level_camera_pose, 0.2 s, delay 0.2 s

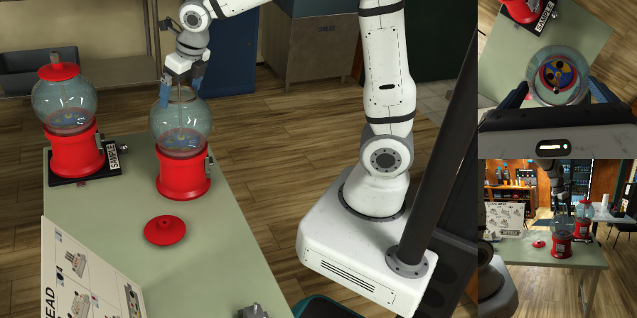R -124 554 1009, -22 96 15, 58 0 82, 110. Base. Camera 1685, 2 60 80, 100 -4 0
R469638502478596515558500582110 B500500500

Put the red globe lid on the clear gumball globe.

R476632488478596514556501583065
